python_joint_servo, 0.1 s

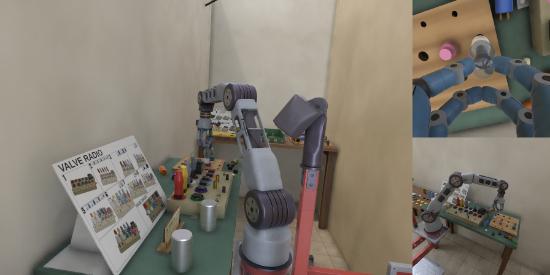R joints 61 31 68 0 81 -136, 632 -550 133, 0 0 -100, 26 97 0, 16, tips 18 -13 145, 18 19 146, -18 5 142, -18 -4 142. Torso joints 217. Base. Camera 403 829 426, 15 -97 -18, -99 -16 4
arm.servo_j([1.057, 0.544, 1.181, 0.004, 1.413, -2.368])
arm.gripper.move(0.016)
arm.move_thumb(0.018, -0.013, 0.145)
arm.move_index(0.018, 0.019, 0.146)
arm.move_middle(-0.018, 0.005, 0.142)
arm.move_ring(-0.018, -0.004, 0.142)
torso.move(0.217)
base.move(0.000, 0.000, 0.000)

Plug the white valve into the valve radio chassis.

arm.servo_j([1.037, 0.512, 1.091, 0.004, 1.536, -2.348])
arm.gripper.move(0.001)
arm.move_thumb(0.018, 0.024, 0.119)
arm.move_index(0.018, -0.034, 0.104)
arm.move_middle(-0.018, -0.036, 0.106)
arm.move_ring(-0.018, 0.036, 0.107)
